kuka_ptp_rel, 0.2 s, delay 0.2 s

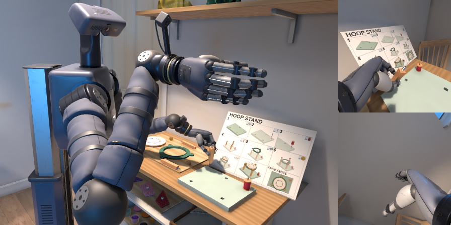R joints 33 66 14 142 14 -108 135, 428 -469 555, 99 -13 0, -13 -99 -7, 96, tips 15 -12 123, 21 106 124, 4 106 125, -13 107 122, -28 104 102. L joints 12 30 -26 120 14 -54 62, 546 121 126, 34 -52 -79, -94 -21 -26, 4, tips 15 -34 124, 16 -61 126, 7 -45 63, -10 -42 56, -22 -42 51. Torso joints 717. Base. Camera 227 -932 600, 11 96 -26, 99 -10 4

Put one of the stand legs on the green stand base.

R: PTP_REL {A1 0.18, A2 0.07, A3 -0.07, A4 -0.03, A5 0.10, A6 -0.06, A7 0.00}
L: PTP_REL {A1 -0.16, A2 -7.26, A3 1.70, A4 -4.35, A5 -5.21, A6 2.10, A7 7.31}
L: GRIP(0.0)
